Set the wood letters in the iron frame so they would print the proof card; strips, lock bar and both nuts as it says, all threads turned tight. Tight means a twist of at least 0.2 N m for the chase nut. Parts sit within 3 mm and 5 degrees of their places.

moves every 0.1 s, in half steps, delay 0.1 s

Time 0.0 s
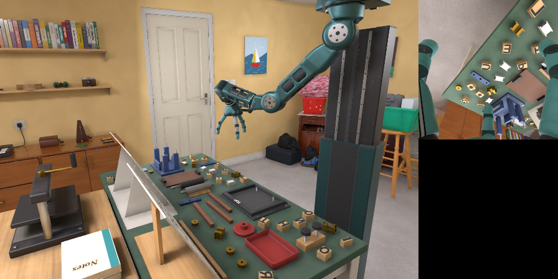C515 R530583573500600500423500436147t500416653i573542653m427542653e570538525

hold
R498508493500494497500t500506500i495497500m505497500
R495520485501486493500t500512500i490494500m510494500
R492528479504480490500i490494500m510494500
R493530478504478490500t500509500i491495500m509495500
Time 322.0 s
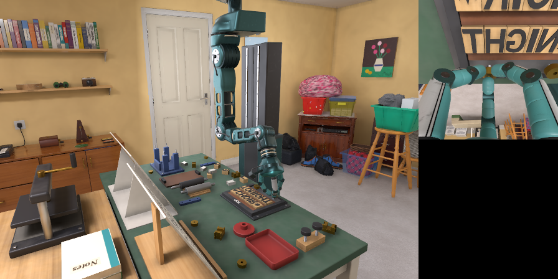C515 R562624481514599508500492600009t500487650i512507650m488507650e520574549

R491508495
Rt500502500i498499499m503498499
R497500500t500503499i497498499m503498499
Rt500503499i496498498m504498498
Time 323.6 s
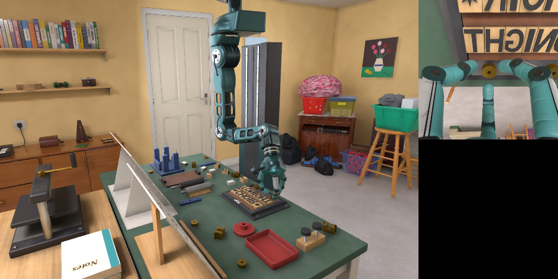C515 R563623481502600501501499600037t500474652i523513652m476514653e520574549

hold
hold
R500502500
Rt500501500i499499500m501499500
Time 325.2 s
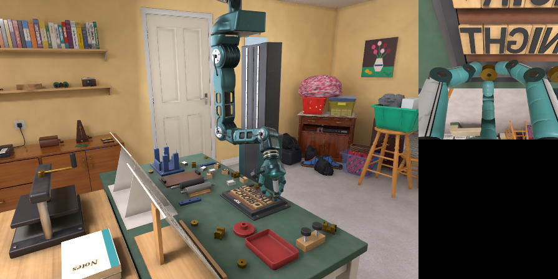C515 R563627482509600505500495600023t500481653i518510653m482510653e520574550

Rt500503499i497498499m503498499
Rt500505497i493496496m507496496
Rt500508495i489494493m511494494
Rt500509495i489493493m511494494
Ri489494494
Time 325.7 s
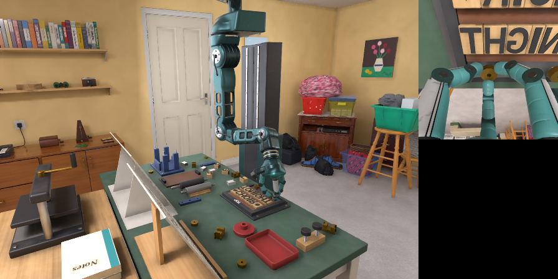C515 R563627482509600505500495600020t500482652i516509653m484509652e520574550

hold
R500500500
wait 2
R500496500
R500492500
R500490500
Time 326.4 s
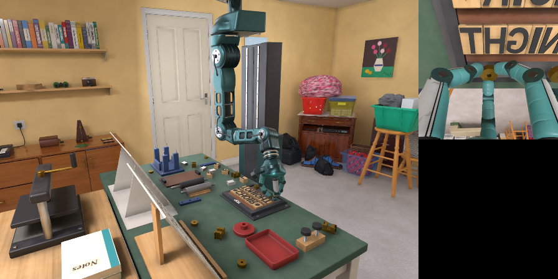C515 R563626482509600505500495600019t500483652i516509652m484509652e520574550

R500492500
R500494500
hold
hold
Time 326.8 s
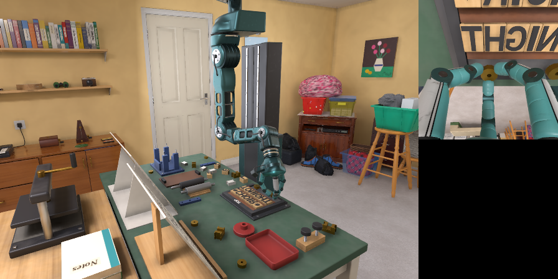C515 R563625482509600505500495600019t500483652i516509652m484509652e520574549

R500504500
R500508500
R500510500
R500508500
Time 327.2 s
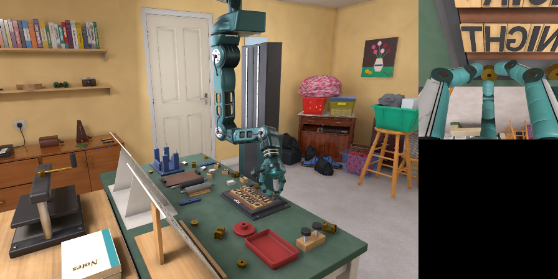C515 R563626482509600505500495600019t500483652i516509652m484509652e520574549

R500504500
hold
hold
R500482500
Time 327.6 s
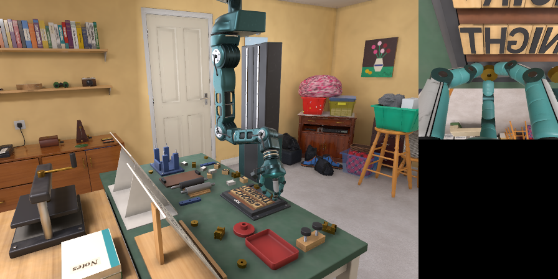C515 R563627482509600505500495600019t500483652i516509652m484509652e520574549

R496462502
R476454500503510503500
R450456499506520505500
R419448498509532508500
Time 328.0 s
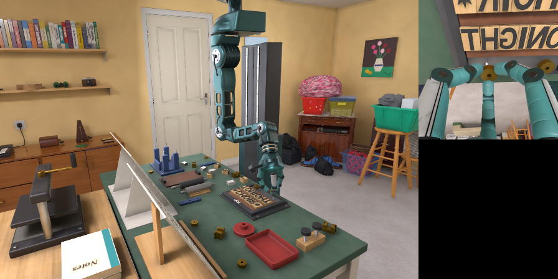C515 R560620482508600506505494600019t500483652i516509652m484509652e520574549

R395442498509540511500
R384442498509542511500
R381446501508540512500
R380448500508538512500
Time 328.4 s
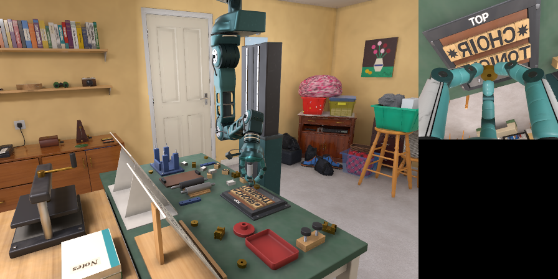C515 R535607482503599510536489593019t500483652i516509652m484509652e520574549

R380448500506538514500
R378450502506538514500
R377452503506540514500
R377454503505540512500
